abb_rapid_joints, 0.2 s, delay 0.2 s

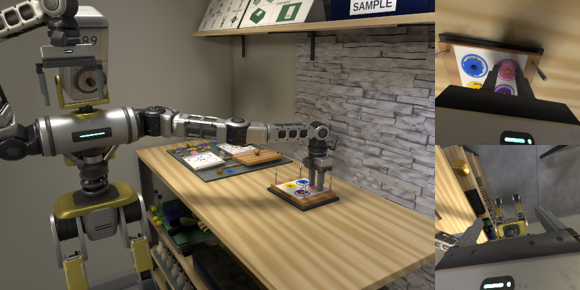R joints 157 13 -115 75 -27 105 -125, 337 -52 452, 0 0 -100, 0 -100 0, 110. L joints 80 46 89 27 -80 -88 12, 344 718 43, 0 0 -100, 100 -9 0, 36. Torso joints 407. Base. Camera 1220 -124 571, -85 43 -29, 46 89 -4
T_ROB_R: MoveAbsJ [157.0,12.9,-115.2,74.5,-27.1,104.9,-125.0], vmax, fine, tool0;
T_ROB_R: g_MoveTo 110.0;
T_ROB_L: MoveAbsJ [80.2,46.0,89.4,26.6,-80.0,-87.5,12.1], vmax, fine, tool0;
T_ROB_L: g_MoveTo 36.2;
Set_torso [407.5];
Set_base [0.0,0.0,0.0];

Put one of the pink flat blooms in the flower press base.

T_ROB_L: g_MoveTo 48.2;
Set_base [-0.2,0.0,0.0];
